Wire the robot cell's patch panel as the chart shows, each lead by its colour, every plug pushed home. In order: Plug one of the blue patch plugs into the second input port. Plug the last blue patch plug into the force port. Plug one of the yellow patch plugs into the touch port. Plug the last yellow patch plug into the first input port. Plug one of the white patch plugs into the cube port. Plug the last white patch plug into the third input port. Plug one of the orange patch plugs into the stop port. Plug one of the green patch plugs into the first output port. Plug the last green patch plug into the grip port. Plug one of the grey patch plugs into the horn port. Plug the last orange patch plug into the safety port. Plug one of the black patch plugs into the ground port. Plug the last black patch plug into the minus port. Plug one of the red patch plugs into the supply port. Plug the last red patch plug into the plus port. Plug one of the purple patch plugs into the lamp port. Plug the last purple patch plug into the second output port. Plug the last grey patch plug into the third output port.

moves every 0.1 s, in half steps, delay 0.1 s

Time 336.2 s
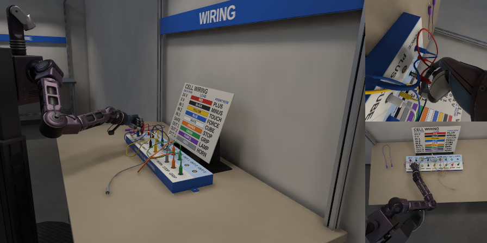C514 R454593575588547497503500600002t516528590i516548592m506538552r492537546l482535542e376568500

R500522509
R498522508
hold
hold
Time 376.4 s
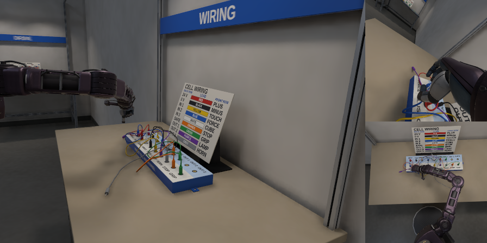C514 R429581571493598518493482598013t514522591i514557592m505537562r492534556l482532550e433524478

R479498548492530503500
R479498548492532503500e486482556
R478498549493534501500
R475502550494540499500
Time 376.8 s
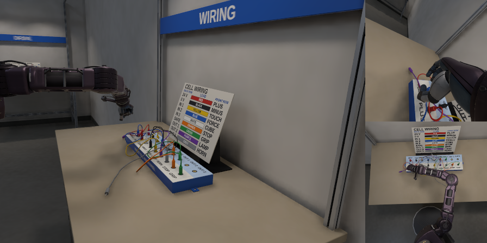C514 R425581580493599513513488598013t514522591i514557592m505537562r492534556l482532550e431521489

R473506556496546496500
R472514557496550494500
R473522558498552490500
R475540555500554487500
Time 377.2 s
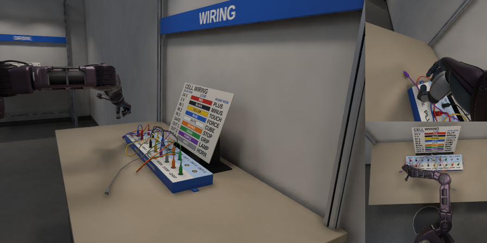C514 R421583590499599510541491591013t514522591i514557592m505537562r492534556l482532550e425523503

R475552550503554484500
R481562539504548482500e441540575
R486564529504540482500
R491558518503530484500
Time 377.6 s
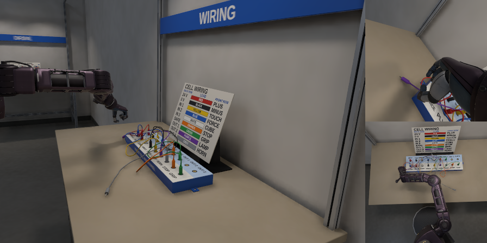C514 R418592600512599510567484573013t514522591i514557592m505537562r492534556l482532550e414530518

R493548510502520487500
R496528503502510492500
hold
hold
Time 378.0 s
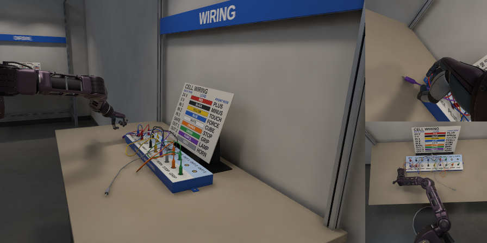C514 R417600602521597509574478564013t514522591i514557592m505537562r492534556l482532550e409535522

R496498498
hold
hold
hold
R502514510502502501500
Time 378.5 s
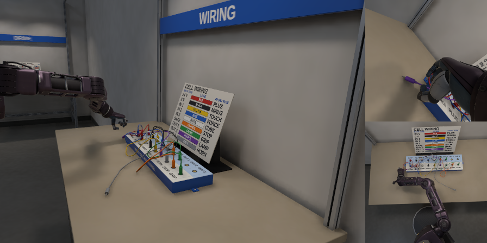C514 R417600602521597509574478564013t514522591i514557592m505537562r492534556l482532550e409535522

R505532521
R508544529504500502500
R507542530504500502500
R507538526505500503500
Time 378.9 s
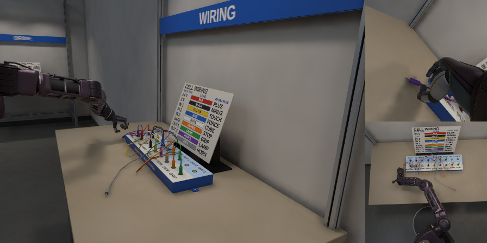C514 R419607606519598511574478563013t514522591i514557592m505537562r492534556l482532550e403541525

R505532522
R503520513
hold
hold
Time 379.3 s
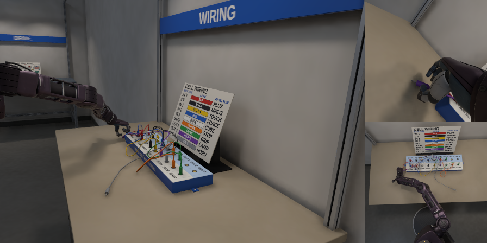C514 R420612610518598512575478563013t514522591i514557592m505537562r492534556l482532550e399545527

hold
hold
R498506495504496502500
R499516488504492504500
R503520484506490505500
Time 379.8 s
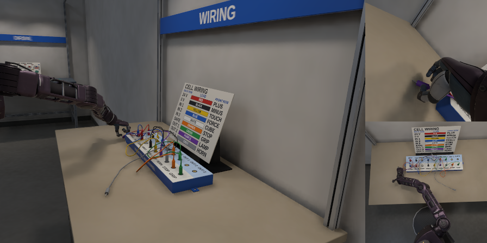C514 R420613609517597514574478564013t514522591i514557592m505537562r492534556l482532550e400546526

R506516487505492503500
R504508493504496502500
hold
hold
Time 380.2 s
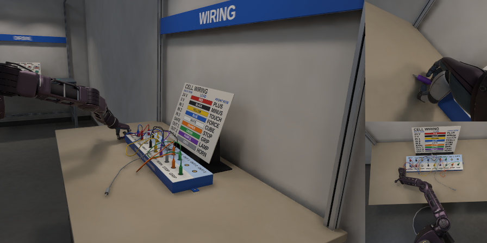C514 R421616607515597517572478566013t514522591i514557592m505537562r492534556l482532550e403547524

hold
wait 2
Rt500505500i500495500
hold
Ri500495500
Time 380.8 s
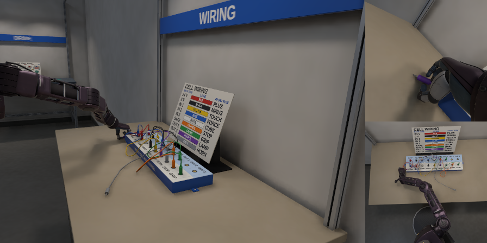C514 R421616607515597517572478566010t514524591i514555592m505537562r492534556l482532550e403547524

Ri501495500
Ri501495500
Rt500501500i500495500
Rt501502500i500499500
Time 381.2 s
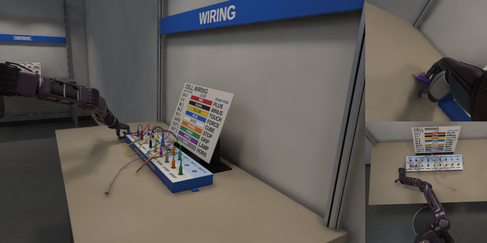C514 R421615607515597517572478566005t514526591i515550592m505537562r492534556l482532550e403547524

Rt501503498i501495497r500500499l500500499
Rt501509495i502490494m500500498r500500498l500500498
Rt502512493i503486492m500500497r500500497l501500498
Rt501512494l501500498
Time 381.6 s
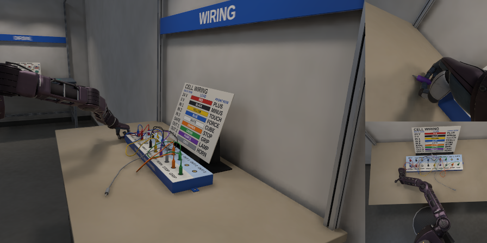C514 R421616607515597517572478566002t515528590i515548591m505537561r492534554l482533549e403547524

Rm500500497r500500498l501501498
Rr500500498l501500498
Rm500500497r500500498l500500498
hold
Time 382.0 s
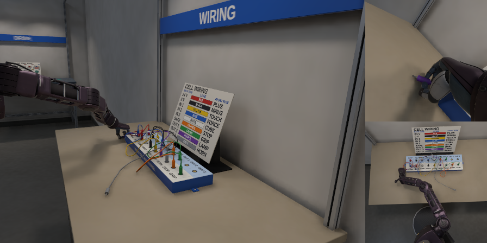C514 R421616607515597517572478566002t514528590i515547591m505537556r492533551l483533546e403547524

Rm501500498r500500498l500500498
R498492499t502517491i503484490m501500498r500500498
R498482499t503518490i504483489m500500498r500500498l500501498e506482501
R498466499m500501498r500501498
R498450499t503518489i504483488
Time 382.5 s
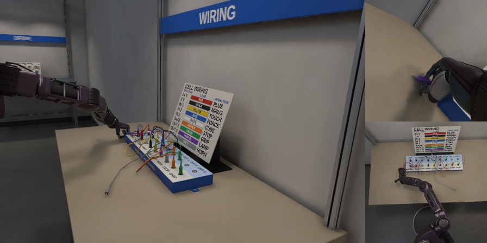C514 R421614608515597517572478566001t514528590i516547591m506537554r492533549l482533544e404544524

R498444499
R498450499
R498464499
hold
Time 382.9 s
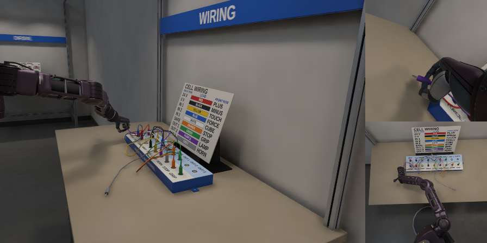C514 R421605607515597517572478566002t515528590i515547591m506538553r492534548l482534543e408539523

hold
hold
R489462499495492491500
R481426497491484482500e516448495
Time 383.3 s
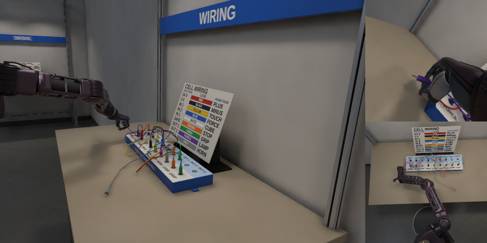C514 R421602607516597517571477567002t515528590i515547591m506538553r492534548l482534543e408537522

R474400489492474476500e529430487
R469402480493468474500e531428477
R470410470494462475500
R470418465498458477500
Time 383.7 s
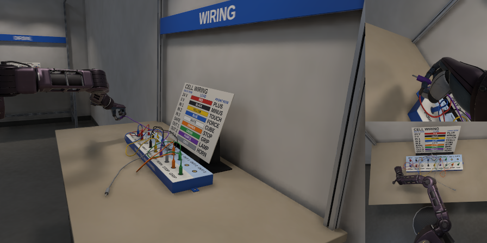C514 R416583605528594517552470580002t515528590i515547591m506538553r492534548l482534543e414524519

R468434455502454479500r500501499l500501499
R468442453503452481500
R468450448503450484500
R469458445505448485500e542474425
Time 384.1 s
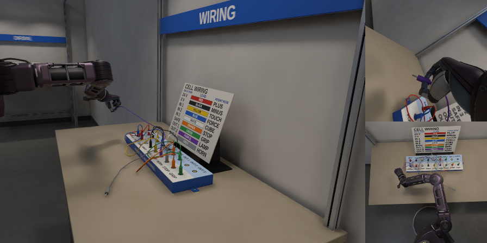C514 R411572597534590528521464591002t515529590i515547591m506538553r492535547l482535543e423517507

R470466443508448488500e541484417
R471470441510446489500e538490414
R472472444510446489500
R470476443511446487500
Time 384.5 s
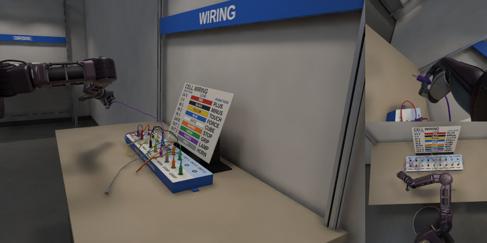C514 R406566586529585544487458590002t515529590i515547591m506538553r492535547l482535543e430515492

R469478445512448488500
R470478447515450487500
R471478450518450486500
R471478455520452483500
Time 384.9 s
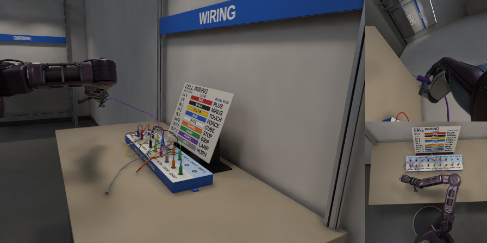C514 R400561577519578560455453576002t515529590i515547591m506538553r492535547l482535543e433517478

R472482462520454481500
R474488472523458480500
R478496480520462481500
R486502488517470484500
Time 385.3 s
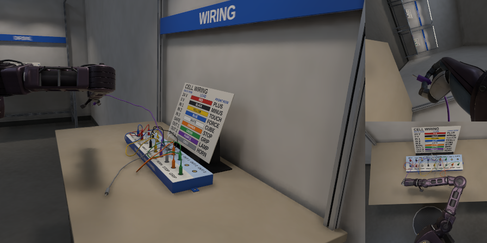C514 R395558571510567574431451553002t515529590i515547591m506538553r492535547l482535543e434522469

R492502494510482489500
R496502498504492496500
hold
hold
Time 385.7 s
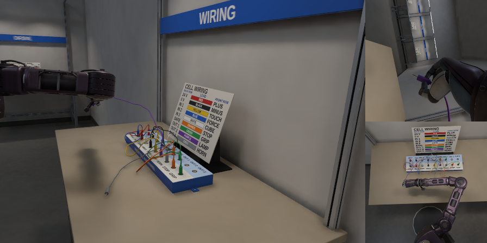C514 R395559571506563578424453545002t515529590i515547591m506538553r492535547l482535543e434525468

hold
B500499499
B501493496
B503485492
B505476488
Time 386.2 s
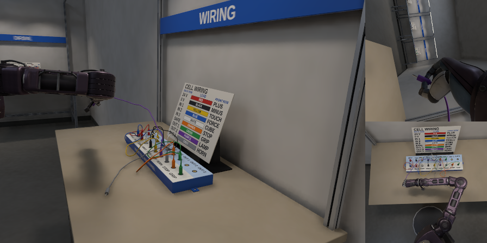C514 R396558570507563577424453545002t515529590i515547591m506538553r492535547l482535543e437525466

B506469483
B507461479
B508455475
B509449472
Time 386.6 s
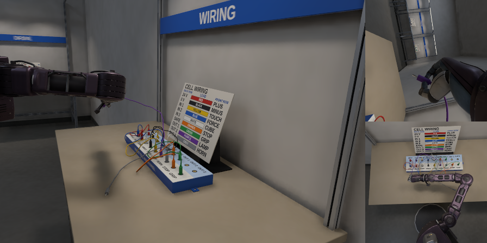C514 R415559563511563577427452549002t515529590i515547591m506538553r492535547l482535543e452525455

B509444470
Rt501517490i504482487r499501500 B510440468
B510438467
B510438466
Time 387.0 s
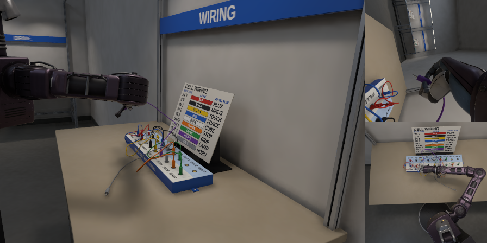C514 R447559547517563576432452555002t515528590i516547591m506538553r492536547l482535543e474525437

B510437465
B510439466
B510441468
B510444470
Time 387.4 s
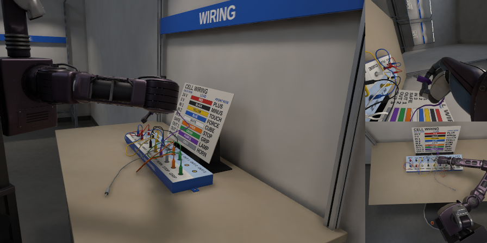C514 R479559528525563574437452562002t513528590i516547591m506538553r491536547l482535543e495525416

B509449473
B508455476
B506463479
B505470483
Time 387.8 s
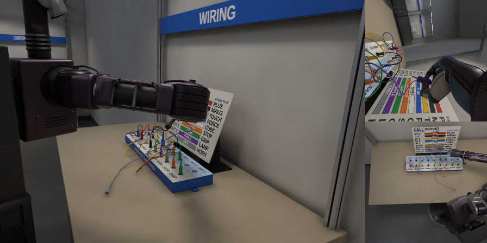C514 R503559510530563572442452566002t513528590i516547591m506538553r491536547l482535543e510525399

B504478488
B503486493
hold
Rt504518490i504483488
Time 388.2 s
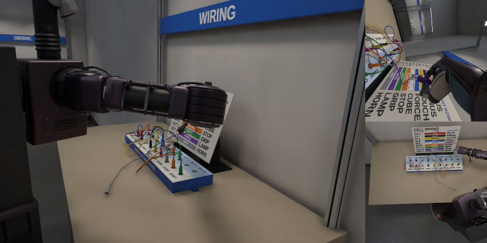C514 R513559502532563571444452568002t513528590i516547591m506538553r491536547l482535543e515525392

hold
hold
hold
hold
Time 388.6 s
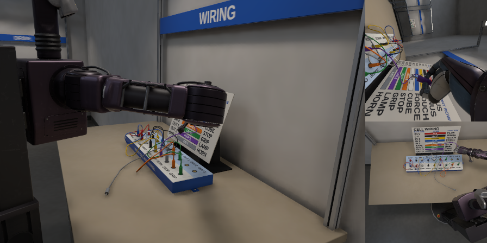C514 R512559503533563571444452568002t513528590i516547591m506538553r491536547l482535543e514525392

hold
hold
R496506500503488490500
R496516500506476483500
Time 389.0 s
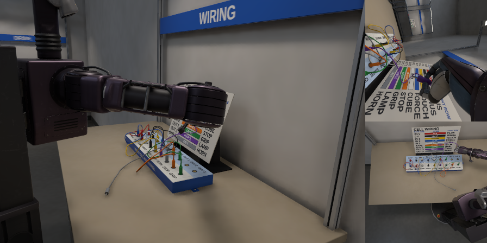C514 R512559503532563571444452568002t513528590i516547591m506538553r491536547l482535543e514526392

R499530497508464475500
R501536498506460474500
R504544497505458471500
R503550499504458473500
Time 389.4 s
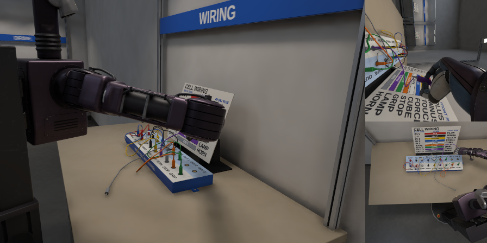C514 R512564502524555580423460551002t513528590i516547591m506538553r491536547l482535543e514535393

R503556499503460472500
R503562499503460472500
R498568499502460470500
R492574498502462470500
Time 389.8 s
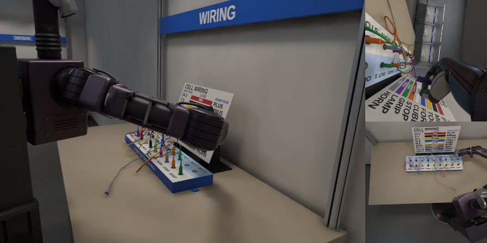C514 R513575502512550586407475527002t513528590i516547591m506538553r491536547l482535543e514541399

R487570498502470470500
R483566498503476472500
R479558498501482476500
R479548498498488481500
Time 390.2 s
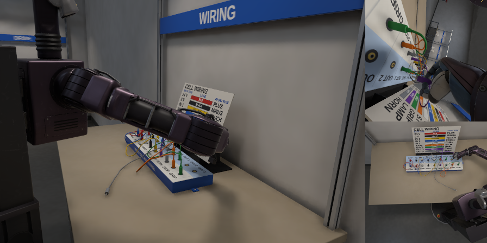C514 R510588502503546588401493507002t513528590i516547591m506538553r491536547l482535543e514546404

R485528499499494488500
Rt505518489
hold
hold
